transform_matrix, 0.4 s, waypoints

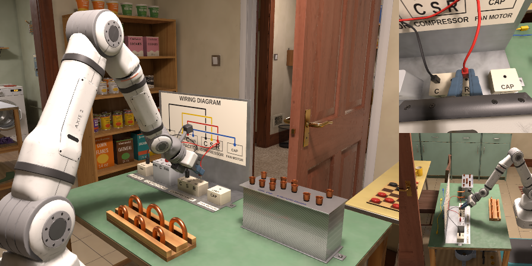R 641 165 908, 76 3 -65, 4 -100 0, 11. Base. Camera -118 -631 1296, 67 70 -23, 72 -69 -1
matrix: 0.645 0.037 0.763 0.641 0.023 -0.999 0.029 0.165 0.764 -0.001 -0.645 0.908; gripper: 0.011
base: 0.000 0.000 0.000

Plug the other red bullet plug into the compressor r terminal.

matrix: 0.645 0.037 0.763 0.642 0.023 -0.999 0.029 0.165 0.764 -0.001 -0.645 0.889; gripper: 0.000
